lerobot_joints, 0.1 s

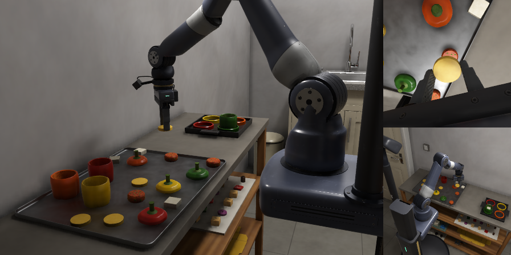R joints 14 44 78 1 58 -52, 545 -119 133, 0 1 -100, 61 -79 -1, 46. Torso joints 580. Base. Camera -3 917 461, 38 -88 -28, -92 -39 -3
{"j1.pos": 14.1, "j2.pos": 43.6, "j3.pos": 78.2, "j4.pos": 0.7, "j5.pos": 58.3, "j6.pos": -52.0, "grip.pos": 42, "t1.pos": 580.1, "forward.pos": 0.0, "left.pos": 0.0, "turn_left.pos": 0.0}

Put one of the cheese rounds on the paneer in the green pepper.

{"j1.pos": 20.3, "j2.pos": 43.9, "j3.pos": 77.6, "j4.pos": 0.2, "j5.pos": 58.6, "j6.pos": -55.0, "grip.pos": 40, "t1.pos": 580.1, "forward.pos": -0.1, "left.pos": -0.2, "turn_left.pos": 0.0}
